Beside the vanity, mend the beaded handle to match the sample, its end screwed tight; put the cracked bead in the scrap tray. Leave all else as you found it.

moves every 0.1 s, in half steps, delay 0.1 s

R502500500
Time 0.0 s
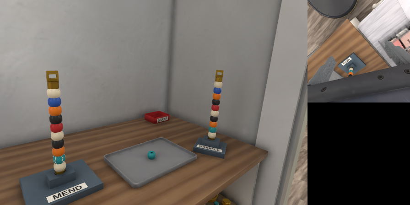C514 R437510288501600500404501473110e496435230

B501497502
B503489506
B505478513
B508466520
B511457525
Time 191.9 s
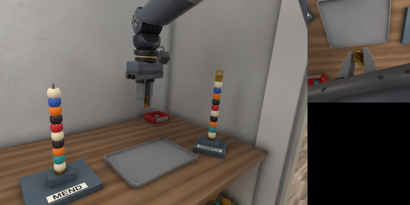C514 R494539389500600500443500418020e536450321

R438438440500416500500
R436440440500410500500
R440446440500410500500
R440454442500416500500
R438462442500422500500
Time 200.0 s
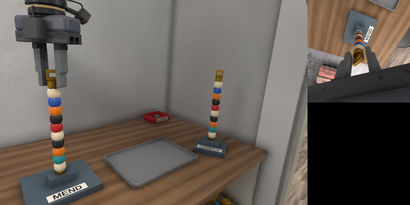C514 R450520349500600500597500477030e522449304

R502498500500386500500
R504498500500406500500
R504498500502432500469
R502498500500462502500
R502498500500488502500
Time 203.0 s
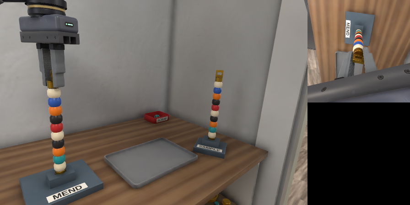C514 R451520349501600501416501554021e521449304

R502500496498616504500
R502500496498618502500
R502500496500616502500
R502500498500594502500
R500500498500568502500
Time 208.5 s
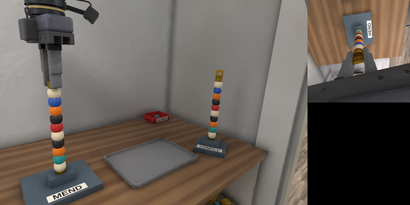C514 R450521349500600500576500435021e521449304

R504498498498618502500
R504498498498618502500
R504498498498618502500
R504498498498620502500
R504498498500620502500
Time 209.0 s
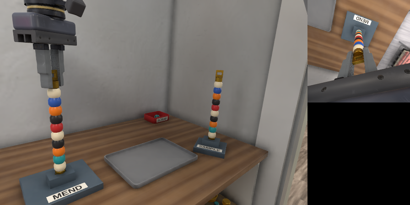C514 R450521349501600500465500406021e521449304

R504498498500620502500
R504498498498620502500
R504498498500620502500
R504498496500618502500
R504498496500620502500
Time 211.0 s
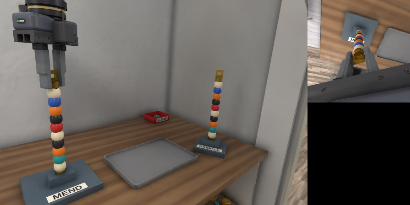C514 R451521349500600499530500595026e521449304

hold
R502498500502486500500
R502498500502462500500
R502500500500434500500
R504500500500404500500
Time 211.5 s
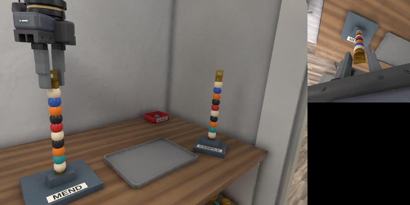C514 R450521349500600500511500599031e522449304

R504498500500388500500
R504496500500382500500
R502498500502382500500
R502500500502382500500
R502498500500382500500
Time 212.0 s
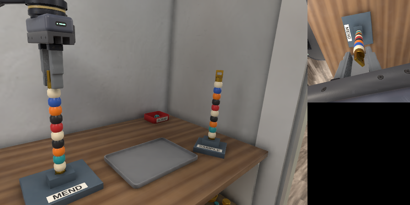C514 R450521349500600500420500559031e522449304

R502498500500380500500
R502498500500382500500
R504498500502380500500
R504498500502382500500
R502498498500382500500
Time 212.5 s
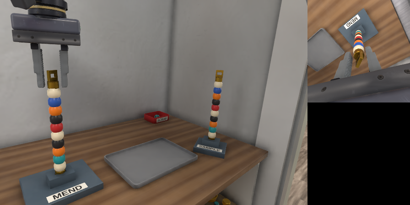C514 R451521349500600500411500454031e522449304

R502500500500382500500
R502500500502382500500
R502498500502382500500
R502498500502382500500
R504498500500380500500
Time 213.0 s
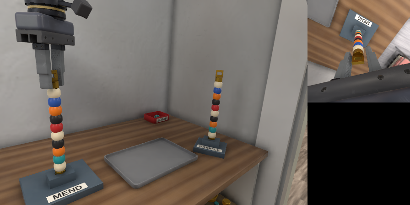C514 R450521349500600500501500400031e522449304

R504498500500382500500
R502498500502382500500
R502498500502382500500
R502498500502380500500
R502498500502380500500
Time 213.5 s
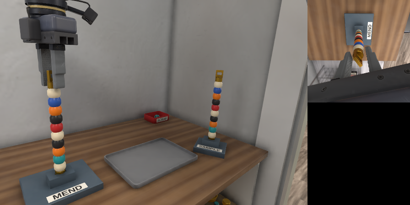C514 R451521349500600500590500457031e522449304

R502498500502382500500
R504498500500384500500
R504500500500396500500
R502500500500418500500
R502498498500448500469
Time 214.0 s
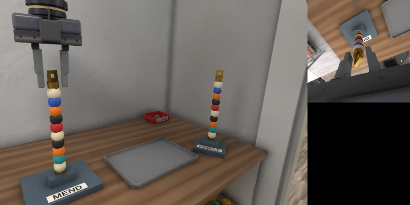C514 R451521349500600500584500555031e522449304

R502498500500476500500
hold
hold
hold
hold
R502498500500514500500
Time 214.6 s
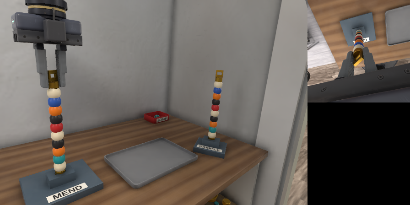C514 R451521349500600500573500568021e522449304

R502498500500538500500
R502498500500566502500
R502498500500596502500
R502498500500612500500
R502498500500616500500
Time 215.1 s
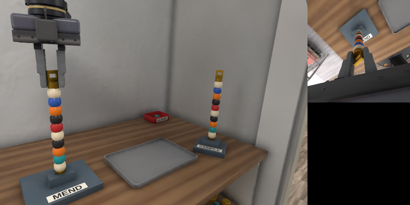C514 R451521349500600500596500527021e522449304

R504498500500620502500
R504498500498620502500
R504500500498620502500
R504500500498618502500
R504500500498620502500
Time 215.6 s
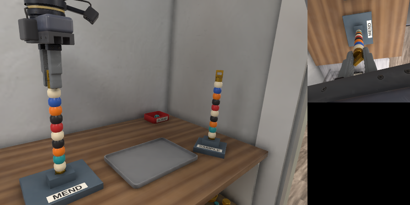C514 R450521349500600500568500427021e521449304

R504500500498618502500
R506500498498620502500
R506500498500620502500
R506500498498620500500
R506500498498620500500
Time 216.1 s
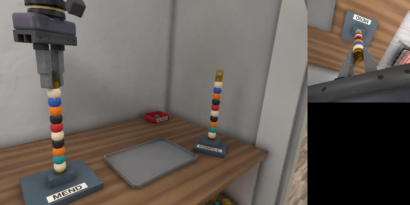C514 R450521349500600500475500403021e521449304

R506500496498618502500
R504500496498618502500
R504500496498618502500
R504500496498618502500
R504500496498620502500
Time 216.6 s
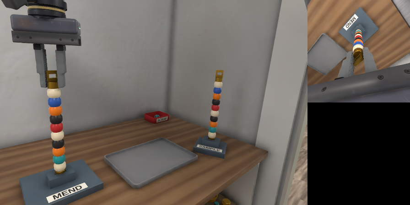C514 R450521349500600501401500490021e521449304

R504500496498618502500
R502500496498618502500
R502500496498618502500
R502500496498618504500
R502500496498620504500
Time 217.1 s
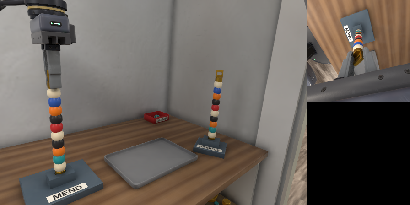C514 R451521349501600500446500584021e521449304

R502500498500608502500
R500500498500584502500
R500500498500554502500
R502500498500524502500
hold
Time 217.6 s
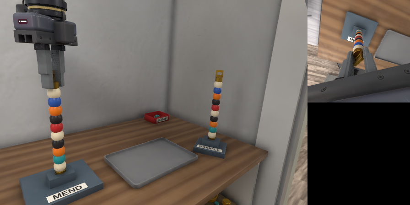C514 R451521349501600500528500596021e521449304

hold
R500498498500498502510
hold
hold
hold
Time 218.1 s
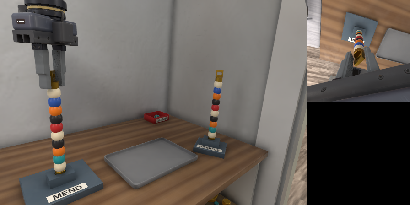C514 R450521349500600500529500596031e521449304

R504498502500496500500
R504498500500476500500
R502498500500452500500
R502496500500422500500
R502494500502396500500
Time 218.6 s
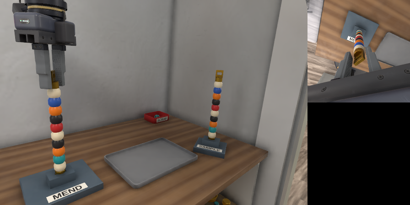C514 R450521349500600500512500599031e522449304

R502494500502386500500
R504494500500384500500
R504494500500386500500
R502494500500384500500
R502494500500384500500
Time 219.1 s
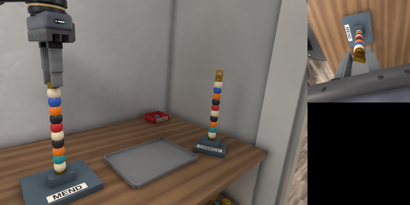C514 R451520349500600500421500562031e522449304

R502494500500384500500
R502494500502386500500
R502494500502384500500
R504494500500384500500
R504494500500384500500
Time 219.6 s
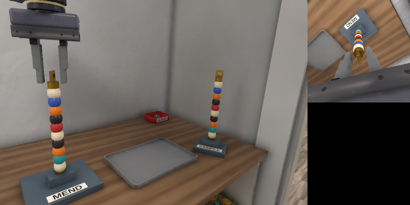C514 R450519349500600500409500459031e522449304

R502494500500386500500
R502494500502384500500
R502496500502382500500
R502496498502384500500
R502498498500386500500
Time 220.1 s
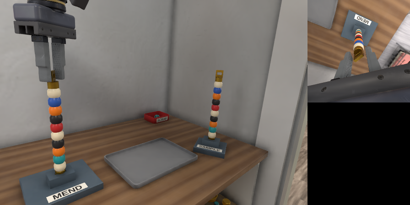C514 R450517349500600500493500400031e522449304

R504498500500386500500
R504500502502384500500
R502500500502386500500
R502498498502384500500
R502498500502388500500
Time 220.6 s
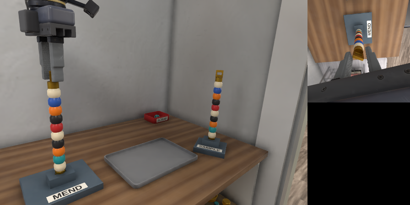C514 R451517349500600500585500447031e522449304

R504498500500408500500
R502498500500434500469
R502498500500464500500
hold
hold
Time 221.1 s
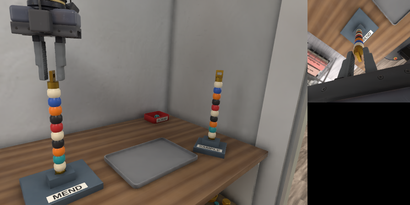C514 R450517349500600500599500517017e522449304

hold
hold
R502498500500504500500
R502498500500522500500
R504498500500546502500
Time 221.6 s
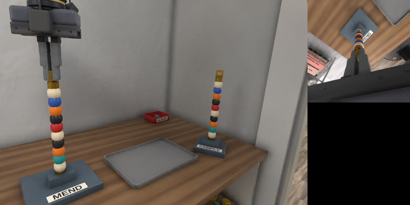C514 R450517349500600500599500516005e522449304

R504498500500574502500
R502498500500596500500
R504498500500606500500
R504498500500608502500
R504498500500608502500
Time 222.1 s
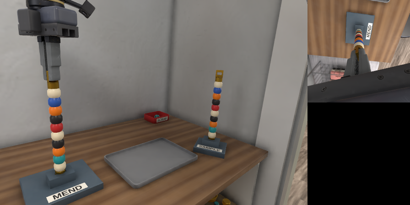C514 R450517349500600500590500456005e522449304

R504498500498608500500
R506498500498606500500
R506498500498608502500
R506498498500610502500
R506500498500610502500
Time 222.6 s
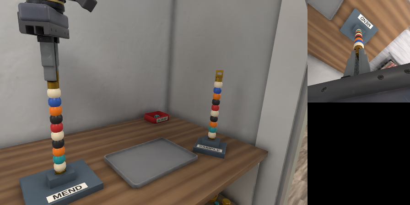C514 R450517349500600500512500401005e522449304

R506500498498606502500
R504500498498608502500
R504500498500606502500
R504500496500606502500
R504500496498610502500
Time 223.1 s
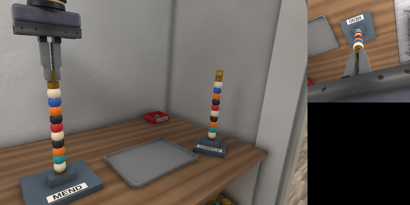C514 R450517349500600500416500445005e522449304

R504500496498606502500
R504498496500588500500
R504498496500560500500
R504498496500534502500
R504498496500514502500
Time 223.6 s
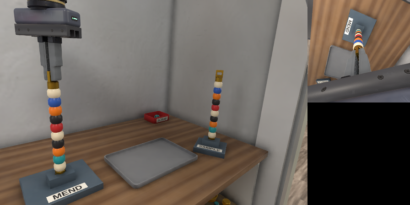C514 R451517349500600500403500525005e522449304

hold
hold
R502498496498502500540
hold
hold
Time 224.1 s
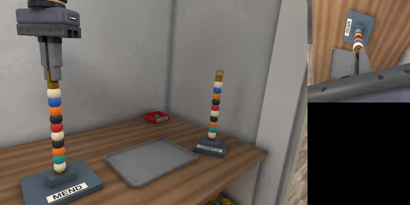C514 R451517349500600500405500531009e522449304

hold
hold
hold
R504498500
R504486500
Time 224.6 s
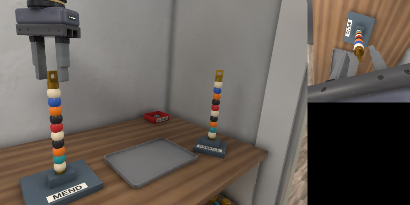C514 R450517349500600500405500531045e522449304

R504470498
R506446496
R513430491
R537434478
R560450462
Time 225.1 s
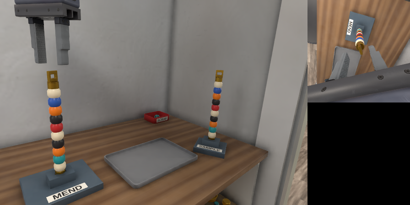C514 R452507348500600500405500531045e524448303

R571468453
R571480453
R554490466
R535494480
R515496491
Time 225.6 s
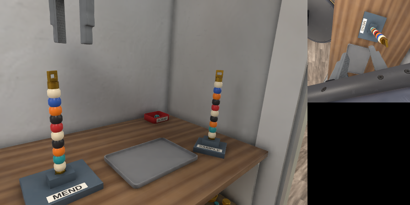C514 R466499338500600500405500531045e540439293

hold
hold
hold
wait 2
R504500502
hold
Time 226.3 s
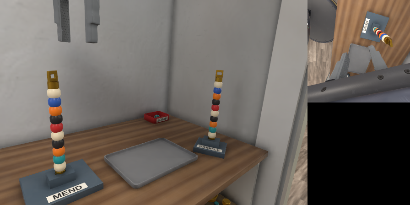C514 R469499336500600500405500531045e541438292

hold
hold
hold
hold
hold
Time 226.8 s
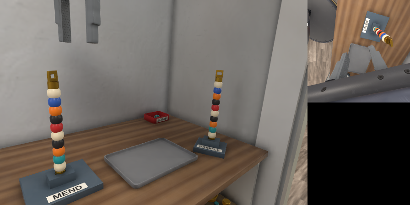C514 R469499336500600500405500531045e541438291

hold
hold
hold
hold
hold
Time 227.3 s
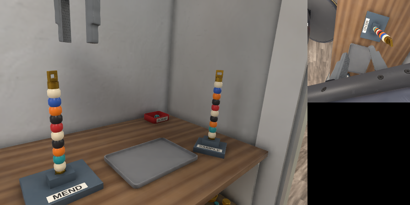C514 R469499336500600500405500531045e541438291

done
